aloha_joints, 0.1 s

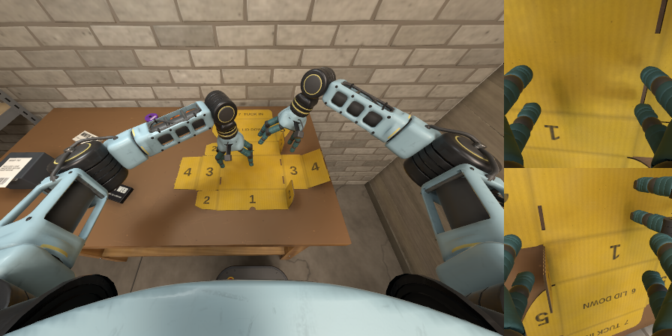R joints 75 34 -72 83 91 -83 -44, 537 -88 972, -1 35 -93, -1 93 35, 105, tips 19 -62 131, 19 59 132, -19 59 132, -19 -59 131. L joints 70 25 -75 87 74 -90 -30, 498 55 915, 0 -11 -99, 0 99 -11, 88, tips 19 51 131, 19 -53 132, -19 -52 131, -19 52 131. Torso joints 712. Base. Head 0 55. Camera 126 -1 1401, 57 0 -82, 0 -100 0
[1.216, 0.432, -1.305, 1.524, 1.297, -1.569, -0.532, 0.79, 0.019, 0.051, 0.131, 0.019, -0.053, 0.132, -0.019, -0.052, 0.131, -0.019, 0.052, 0.131, 1.306, 0.587, -1.256, 1.449, 1.582, -1.443, -0.773, 0.94, 0.019, -0.062, 0.131, 0.019, 0.059, 0.132, -0.019, 0.059, 0.132, -0.019, -0.059, 0.131, 0.712, 0.000, 0.000, 0.000, -0.002, 0.963]

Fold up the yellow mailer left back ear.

[1.182, 0.527, -1.243, 1.523, 1.348, -1.498, -0.634, 0.61, 0.019, 0.040, 0.123, 0.019, -0.043, 0.130, -0.019, -0.041, 0.125, -0.019, 0.041, 0.124, 1.403, 0.428, -1.400, 1.542, 1.459, -1.595, -0.495, 1.00, 0.019, -0.066, 0.131, 0.019, 0.066, 0.131, -0.019, 0.066, 0.131, -0.019, -0.066, 0.131, 0.714, 0.000, 0.000, 0.000, -0.005, 0.962]
